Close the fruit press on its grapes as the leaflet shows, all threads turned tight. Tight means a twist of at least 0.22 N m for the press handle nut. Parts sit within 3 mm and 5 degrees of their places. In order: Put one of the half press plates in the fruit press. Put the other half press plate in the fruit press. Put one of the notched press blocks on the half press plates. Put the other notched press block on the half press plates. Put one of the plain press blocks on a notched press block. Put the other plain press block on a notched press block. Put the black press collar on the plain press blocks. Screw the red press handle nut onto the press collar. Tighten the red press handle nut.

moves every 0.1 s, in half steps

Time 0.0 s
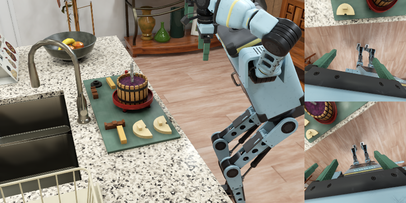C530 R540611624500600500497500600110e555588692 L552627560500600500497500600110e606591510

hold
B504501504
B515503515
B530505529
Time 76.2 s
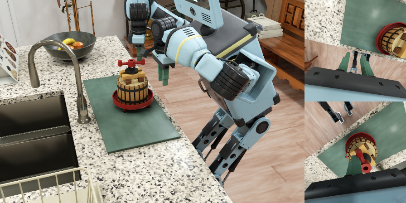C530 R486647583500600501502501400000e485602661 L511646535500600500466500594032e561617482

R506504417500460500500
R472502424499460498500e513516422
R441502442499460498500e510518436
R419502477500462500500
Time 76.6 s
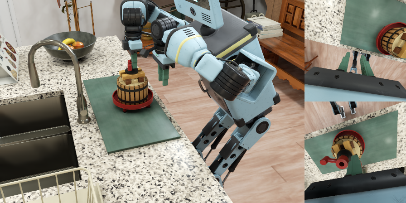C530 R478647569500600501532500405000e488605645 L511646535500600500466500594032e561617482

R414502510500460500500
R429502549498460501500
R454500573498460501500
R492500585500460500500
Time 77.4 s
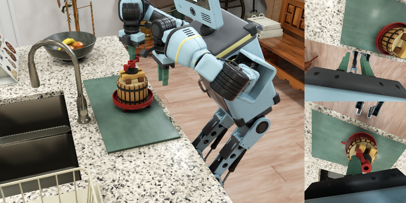C530 R479648590499600500580500440000e481609664 L511646535500600500466500594032e561617482

R573502455502460499500e512490455
R546502427502460499500
R510502414502460499500
R471504422500460497500
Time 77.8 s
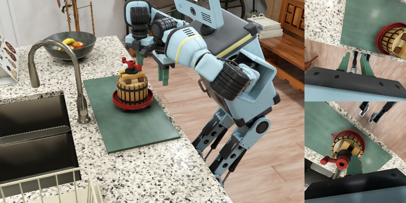C530 R485648574500600501594501466000e483608651 L511646535500600500466500594032e561617482

R442502440499460498500
R421502476498462501500
R416502506498462501500
R432502536498464501500
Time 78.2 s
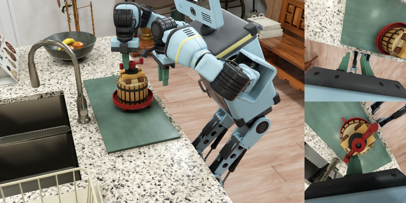C530 R471648570500600501600500491000e484613643 L511646535500600500466500594032e561617482

R459502552498468501500
R480500551498476501500
R494498539500482500500
R503484518e504480516
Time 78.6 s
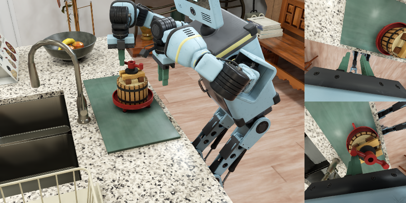C530 R466648581500600500599500512000e480615652 L511646535500600500466500594032e562617482

R507470500501498502540e516470498
R520466493501500502540
R530474493502500499540
R536484496500500500540
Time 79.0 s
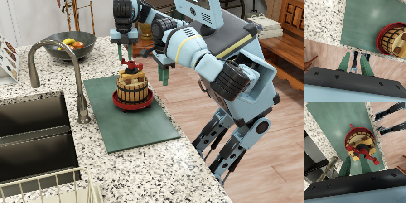C530 R471642579499600500599500512035e483609651 L511646535500600500466500594032e561617482

R537496500500500500530
R528502502
R517506500
R509514499
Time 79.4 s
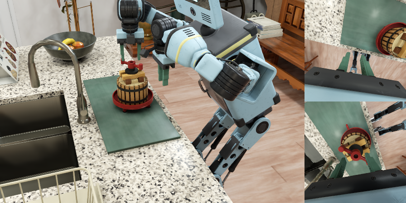C530 R476643579499600500599501512058e483609652 L511646535500600500466500594032e561617482

R503524500
R500530500
R500530500
R500518500
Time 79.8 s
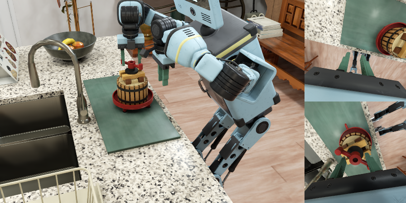C530 R476649579500600500599500512058e481611653 L511646535500600500466500594032e561617482

hold
hold
R500500500500532500500
R500502500500564500500
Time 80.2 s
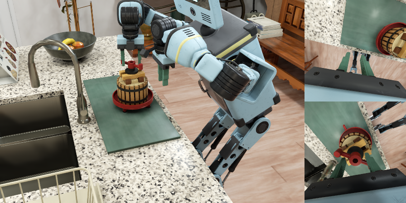C530 R476649579500600500600500496058e481611653 L511646535500600500466500594032e561617482

R500500500500578500500
R500500500498578501500
R500500500498576501500e511478505
R500500500500574500500
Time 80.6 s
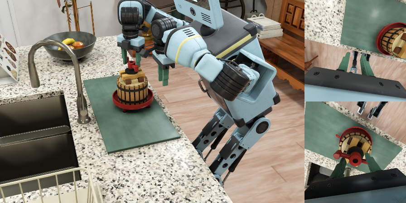C530 R476649580500600500585500448058e483608654 L511646535500600500466500594032e561617482

R500498500500556500500
R499498498500538500500
R499500498500528500500
R500500500500526500500
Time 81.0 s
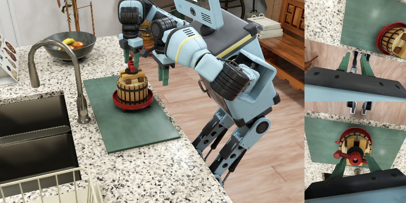C530 R476649579500600500562500421058e484606654 L511646535500600500466500594032e561617482

R500500500500526500500
R500500500500526500500
R500500500500528500500
R499500498500528500500
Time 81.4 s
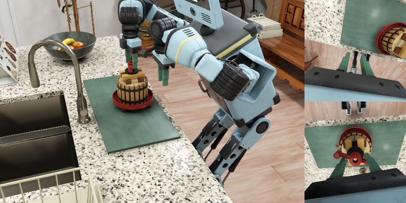C530 R477649579500600500546500411058e485605654 L511646535500600500466500594032e561617482

R500500500500498500500
hold
hold
hold
hold
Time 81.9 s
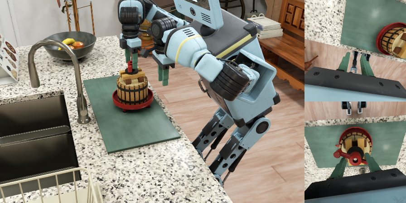C530 R476649580500600500549500413058e485605654 L511646535500600500466500594032e561617482

R500490500500494500500
R501478502500488500500
R501460504500488500500
R502448513500492500500
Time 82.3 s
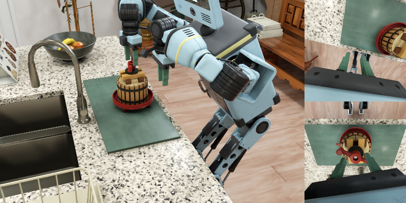C530 R476644580500600500554500416058e486604654 L511646535500600500466500594032e561617482

R506452535
R507462561
R508474590
R511482608
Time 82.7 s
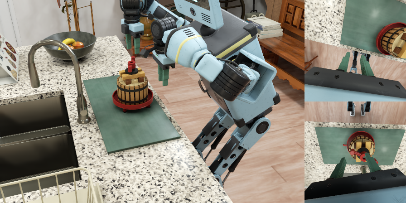C530 R478636589500600500555500417058e486600666 L511646535500600500466500594032e561617482

R512488602e503496599
R512494585
R508498559
R504498536
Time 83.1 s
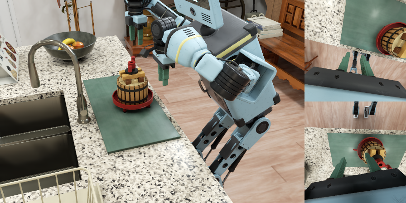C530 R481634611500600500555500417058e487601684 L511646535500600500466500594032e561617482

R502500516
R501500504
hold
hold
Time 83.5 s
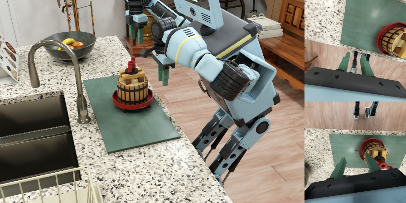C530 R481634613500600500555500417058e487601686 L511646535500600500466500594032e561617482

hold
hold
hold
hold
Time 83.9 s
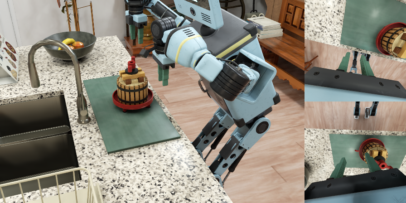C530 R481634613500600500555500417058e487601685 L511646535500600500466500594032e561617482

hold
hold
hold
hold
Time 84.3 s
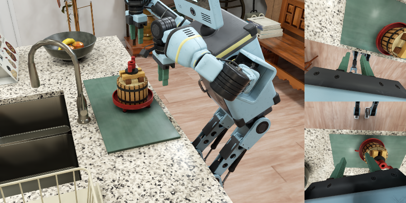C530 R481634613500600500555500417058e487601685 L511646535500600500466500594032e561617482

done
